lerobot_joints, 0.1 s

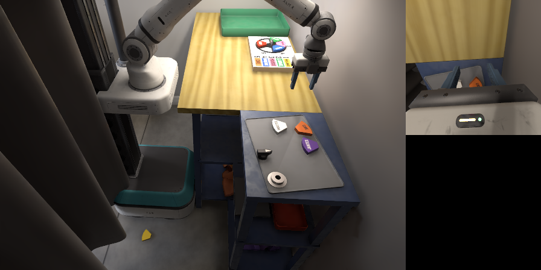R joints 9 41 77 0 62 -101, 687 -101 975, 0 0 -100, 100 3 0, 60. Torso joints 493. Base. Camera 365 -912 1517, -5 70 -72, 100 6 0
{"j1.pos": 9.2, "j2.pos": 41.0, "j3.pos": 77.2, "j4.pos": 0.1, "j5.pos": 61.7, "j6.pos": -101.2, "grip.pos": 55, "t1.pos": 492.6, "forward.pos": 0.0, "left.pos": 0.0, "turn_left.pos": 0.0}

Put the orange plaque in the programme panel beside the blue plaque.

{"j1.pos": 14.0, "j2.pos": 43.4, "j3.pos": 74.2, "j4.pos": 0.1, "j5.pos": 62.4, "j6.pos": -113.4, "grip.pos": 55, "t1.pos": 492.6, "forward.pos": 0.0, "left.pos": 0.0, "turn_left.pos": 0.0}
